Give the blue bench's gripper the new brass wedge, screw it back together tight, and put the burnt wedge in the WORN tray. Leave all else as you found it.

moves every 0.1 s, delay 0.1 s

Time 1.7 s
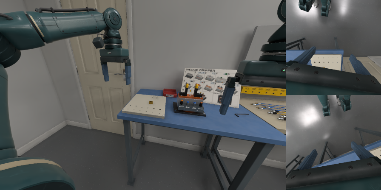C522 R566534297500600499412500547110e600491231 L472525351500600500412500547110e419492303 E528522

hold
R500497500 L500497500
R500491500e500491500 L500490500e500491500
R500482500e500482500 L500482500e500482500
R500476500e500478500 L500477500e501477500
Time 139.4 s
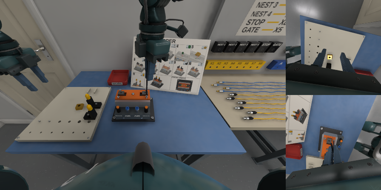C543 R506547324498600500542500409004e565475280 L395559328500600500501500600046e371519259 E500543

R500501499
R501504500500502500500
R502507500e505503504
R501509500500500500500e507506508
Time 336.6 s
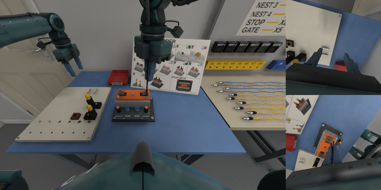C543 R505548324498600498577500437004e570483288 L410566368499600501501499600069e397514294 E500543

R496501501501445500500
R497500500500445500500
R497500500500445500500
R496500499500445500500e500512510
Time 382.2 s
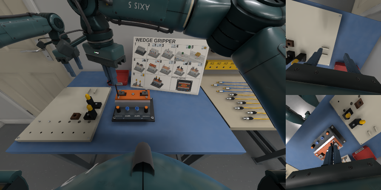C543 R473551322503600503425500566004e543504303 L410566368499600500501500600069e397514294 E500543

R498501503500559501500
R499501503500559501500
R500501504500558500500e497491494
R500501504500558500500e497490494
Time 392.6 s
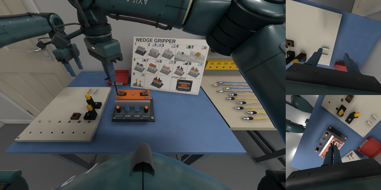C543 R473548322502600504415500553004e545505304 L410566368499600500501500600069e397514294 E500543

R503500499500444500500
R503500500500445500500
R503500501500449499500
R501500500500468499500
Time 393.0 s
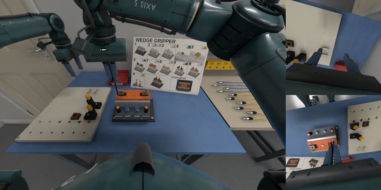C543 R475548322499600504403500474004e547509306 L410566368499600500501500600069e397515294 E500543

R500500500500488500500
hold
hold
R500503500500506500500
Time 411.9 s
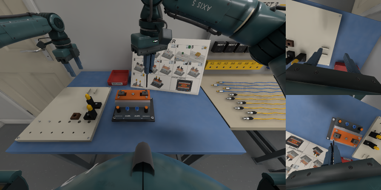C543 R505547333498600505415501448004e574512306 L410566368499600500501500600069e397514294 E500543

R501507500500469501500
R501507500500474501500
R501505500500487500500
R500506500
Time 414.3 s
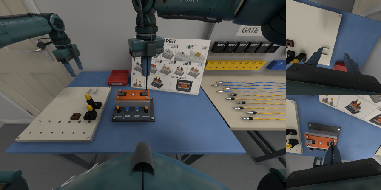C543 R504551336501600495599500516004e568498300 L410566368499600500501500600069e397515294 E500543

R504500500500558500500
R503500499500558499500
R503500498499558499500
R502500498500558500500
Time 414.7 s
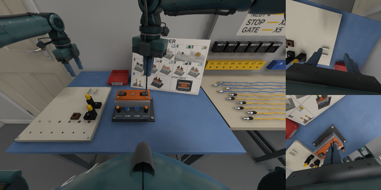C543 R505551335496600496576500434004e570492296 L410566368499600500501500600069e397514294 E500543

R502500497500558500500e500482486
R501500497500558500500
R501500497499557500500
R500500497499553500500
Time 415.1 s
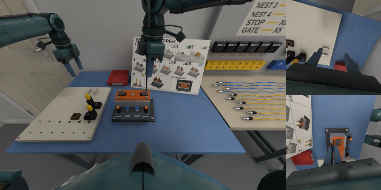C543 R506551334494600500499500400004e569485290 L410566368499600501502500600069e397515294 E500543

R499500497500548500500e488483484
R499497498e486484484
R500491501500486499500e496496496
R501488503499456499500e507509509
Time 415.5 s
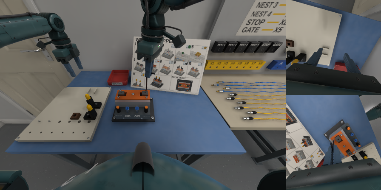C543 R506549333495600502469501405004e565480285 L410566368499600500501500600069e397514294 E500543

R501494504499446500500e511516515
R500499503500445500500e508517515
R499500503500445500500
R498500503500444500500
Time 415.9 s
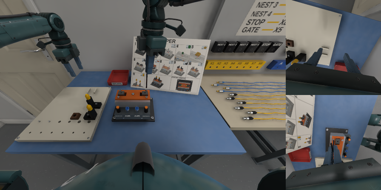C543 R506548335496600497548499412004e568487292 L410566368499600500501500600069e397514294 E500543

R498500503500444500500
R498500501501445500500
R497500500501445500500
R497500501500445500500e496510508
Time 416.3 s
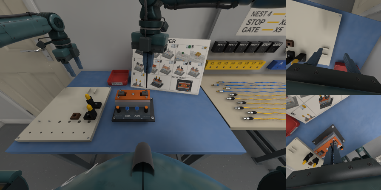C543 R505547335499600495597500477004e568493297 L410566368499600501501499600069e397514294 E500543

R497500500500445500500
R497500499500445500500
R497501498500445500500
R497501498500445500500
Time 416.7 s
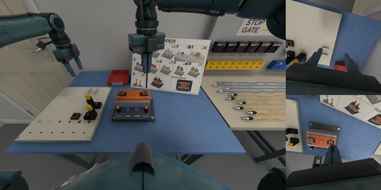C543 R503548335503600495583500556004e567498300 L410566368499600501501500600069e397514294 E500543

R498500498501445499500e499506504
R498500498501444500500
R499500497500444500500
R500500497500445500500
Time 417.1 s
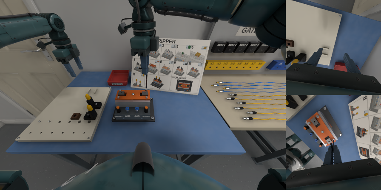C543 R503548334505600499513500599004e567502302 L410566368499600501501499600069e397515294 E500543

R501500497500445499500e504506502
R501500497500445499500
R502500497500445500500
R502500498500444500500
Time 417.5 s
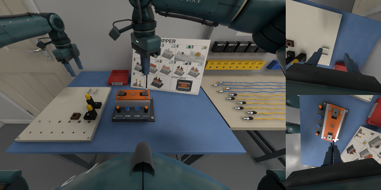C543 R503548333504600504436500577004e570505304 L410566368499600500501500600069e397514294 E500543

R502500498500444499500
R503500499500445499500e509507501
R503500499500445499500
R503500500500455500500
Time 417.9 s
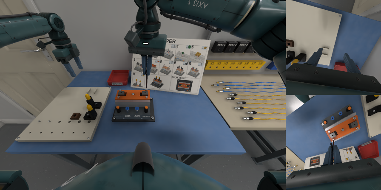C543 R504548332500600506400500504004e573509305 L410566368499600501501499600069e397514294 E500543

R502500500500477500500
R500500500
hold
R500500500500500500500
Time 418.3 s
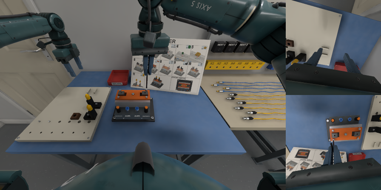C543 R504548332499600506401500484004e574510305 L410566368499600500501500600069e397514294 E500543

R500500500
R500502500500499500500
R500506500500497500500
R500508501499497500500
R500508501499500500500
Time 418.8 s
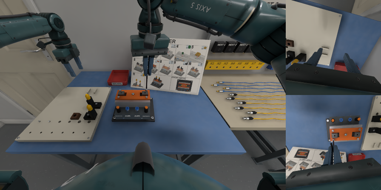C543 R505549332499600506402500481004e574511305 L410566368499600500501500600069e397514294 E500543

R499506500500513500500
R498503499500536500500
R497501500500553500500
R497501501499559500500e491488497
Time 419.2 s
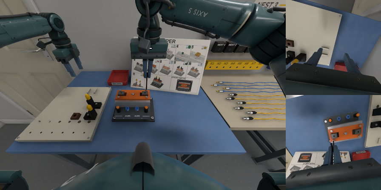C543 R504551333501600506401500516004e572510305 L410566368499600501501499600069e397514294 E500543

R497501501499560501500
R497501502500560501500
R498501502500560500500
R499501503500559500500e494490496
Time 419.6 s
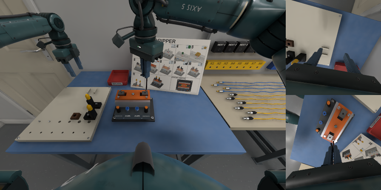C543 R503551333505600503451500587004e569505304 L410566368499600500501500600069e397514294 E500543

R499501503500559501500
R500501503500560501500
R501501503500560501500
R501501503500559500500
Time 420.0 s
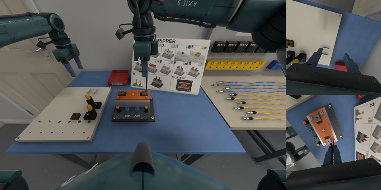C543 R503551335505600498538500593004e567502303 L410566368499600500501500600069e397514294 E500543

R502501503500559500500e500489494
R503500502500560500500
R503500502500560500500
R503500501500559500500
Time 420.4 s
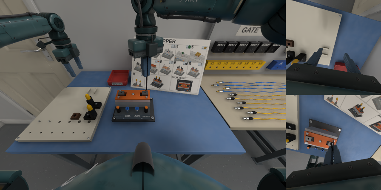C543 R504551336501600495596500528004e568498300 L410566368499600501501499600069e397514294 E500543

R503500500500559500500
R503500499501559500500e504485489
R503500498500560500500
R503500498500560500500
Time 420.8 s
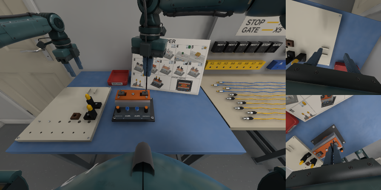C543 R505551335497600496582501443004e570492296 L410566368499600500501500600069e397515294 E500543

R502500498500559500500e497482486
R501500497499559500500
R500500497499560500500
R500500497500560500500
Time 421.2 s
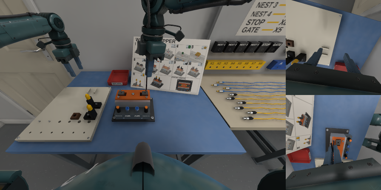C543 R506551334494600500507500400004e568484289 L410566368499600500501500600069e397514294 E500543

R500497498500538500500
R500491500500492499500
R500488502499458499500
R501494503499446500500
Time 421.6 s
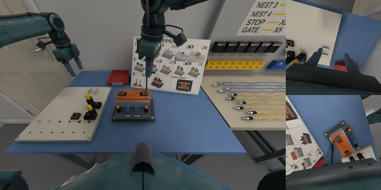C543 R506549334495600501483500401004e568483289 L410566368499600500501500600069e397514294 E500543

R500499503500445500500e505515513
R499500503501445500500
R498500502501445500500
R498500503500445500500
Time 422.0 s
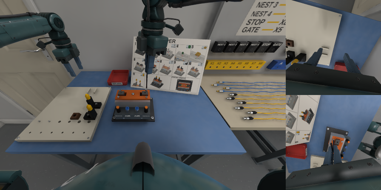C543 R506548335496600497561500421004e570490295 L410566368499600501501499600069e397514294 E500543

R497501502500445499500
R497501501500444499500
R497500500500444500500e496509507
R497500500500445500500
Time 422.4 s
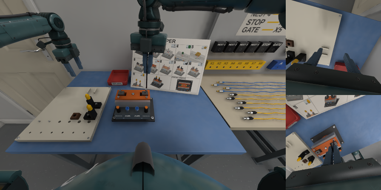C543 R504548336500600495600500493004e568496299 L410566368499600501501500600069e397514294 E500543

R497500499500445500500
R497500498500445500500
R498500498500445500500
R498500497500445500500
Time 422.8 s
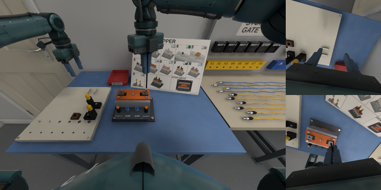C543 R503548335504600496573500568004e567500302 L410566368499600500501500600069e397514294 E500543

R499500497500444500500e501506503
R499500497500444500500
R500500497500445500500
R501500497500445500500
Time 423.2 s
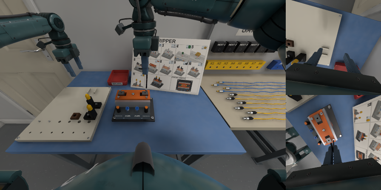C543 R503548334505600500498500600004e568503303 L410566368499600500501500600069e397514294 E500543

R501500498500445500500
R501500498500445500500e506506502
R502500498500445499500
R503500498501445499500
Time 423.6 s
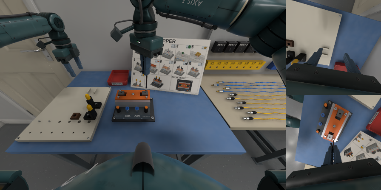C543 R503548333503600504425500566004e570507304 L410566368499600501501499600069e397514294 E500543

R503500499500444500500
R503500500500444500500
R502500500500455500500
R501500500500477499500
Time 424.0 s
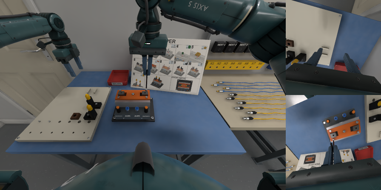C543 R504548333499600505401500490004e574512306 L410566368499600500501500600069e397514294 E500543

hold
hold
R500500500500500500500
hold
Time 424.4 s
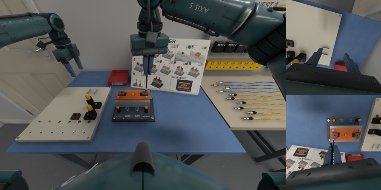C543 R504548333499600505402500478004e573512306 L410566368499600500501500600069e397515294 E500543

R500502499500499501500
R501506499500496501500
R501508500
R500508500500500500500
R499507500500513500500
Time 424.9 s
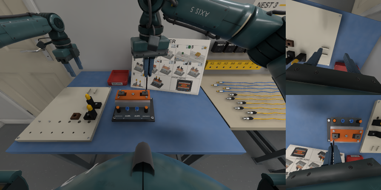C543 R505550332498600505403500475004e575513306 L410566368499600500501500600069e397514294 E500543

R498505500500534500500e497493498
R497503500499550500500e494489497
R497501500499555500500
R497501501499556501500
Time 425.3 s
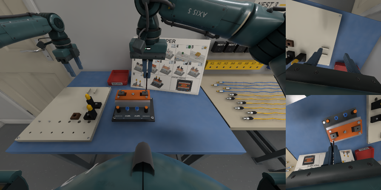C543 R504551333502600506404500529004e572510305 L410566368499600500501500600069e397514294 E500543

R498501501499556501500
R498501502500556500500
R498501502500556500500e493490497
R499501503500556500500
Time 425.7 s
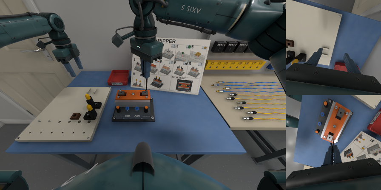C543 R503551333505600503458500591004e569506304 L410566368499600501501500600069e397514294 E500543

R500501503500555500500
R501501503500555500500
R501501503500556500500e499491495
R502501502500556500500
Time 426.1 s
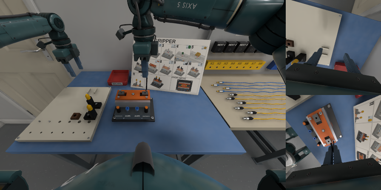C543 R503551335505600498539500592004e567503303 L410566368499600501501499600069e397515294 E500543

R502501502500555500500
R503501502500555500500
R503501501500556500500
R504501500500556500500
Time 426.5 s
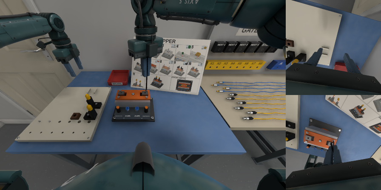C543 R504551335502600495594500533004e568500301 L410566368499600500501500600069e397514294 E500543

R504501500499555500500e504488492
R503501499499555500500e502486491
R503501498499556499500
R502501498499556500500
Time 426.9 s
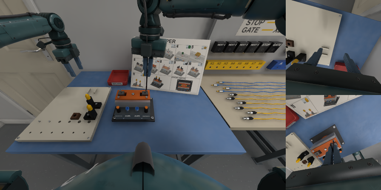C543 R505551335497600495588500452004e570494297 L410566368499600501501500600069e397514294 E500543

R502500498499555500500
R502500497499555500500
R501500497500555500500
R500500497500556500500e492481485
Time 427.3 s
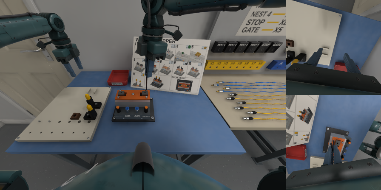C543 R506551334494600499523500403004e571488292 L410566368499600500501500600069e397514294 E500543

R500500497499556499500
R500497498499534499500e489484486
R500492500499491499500
R501488502500458499500
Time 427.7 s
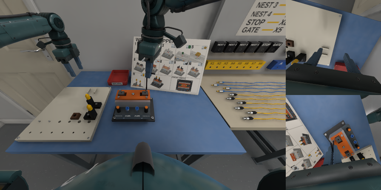C543 R506551333495600502466500406004e568482288 L410566368499600500501500600069e397514294 E500543

R501494503500446500500
R500498503500444500500
R498500503500444500500
R498500503500445500500
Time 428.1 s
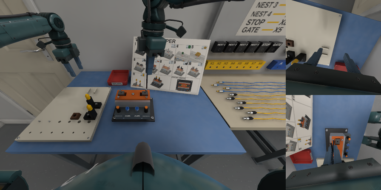C543 R506548334495600497543499410004e570490294 L410566368499600501501500600069e397514294 E500543

R498500502500445500500e497512510
R497500501500445500500
R497500501501445500500
R497501500501445500500
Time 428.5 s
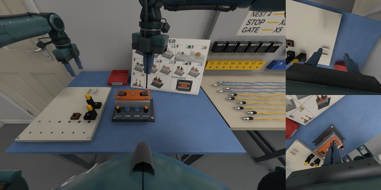C543 R505548335499600494596499471004e569495298 L410566368499600501501499600069e397514294 E500543

R497501500500444500500
R497500499500444500500
R498500498500445500500e497506504
R498500498500445500500
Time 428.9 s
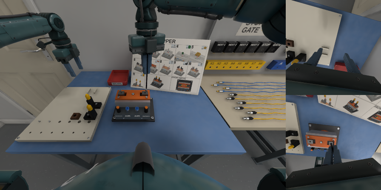C543 R503548335503600495586500552004e567500301 L410566368499600500501500600069e397514294 E500543

R498500498501445500500
R499500497501445500500
R500500497500445499500
R500500497500444499500
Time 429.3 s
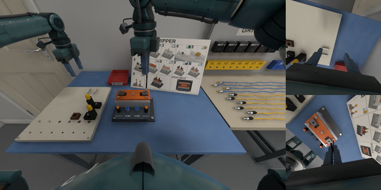C543 R503548334505600500520499598004e568503303 L410566368499600500501500600069e397514294 E500543

R500501497500444500500e505506502
R501500498500445500500
R502500498500445500500
R502500498500445499500
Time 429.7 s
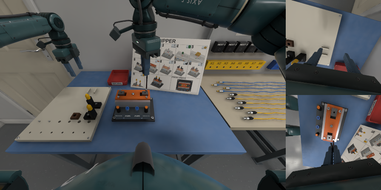C543 R503548333504600503449499586004e569505304 L410566368499600500501500600069e397514294 E500543

R502500499500445499500
R502500499500445499500
R503500499500444500500e508508502
R503500500500455500500
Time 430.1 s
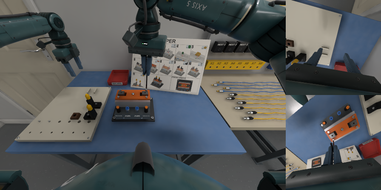C543 R504548332500600506400500510004e573511305 L410566368499600501501500600069e397514294 E500543

R501500500500477500500
hold
hold
R500500500500500500500
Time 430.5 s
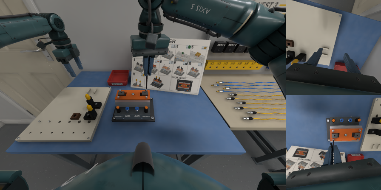C543 R504548332498600505402500479004e574512306 L410566368499600500501500600069e397515294 E500543

hold
hold
R500504500500499500500
R500507500
R500508501500501499500
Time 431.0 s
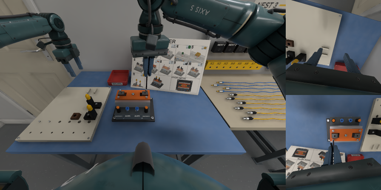C543 R504550332498600505403500478004e574513306 L410566368499600500501500600069e397515294 E500543

R500507501500507499500
R499504500500526500500
R498501499500544500500
R498501500499553500500
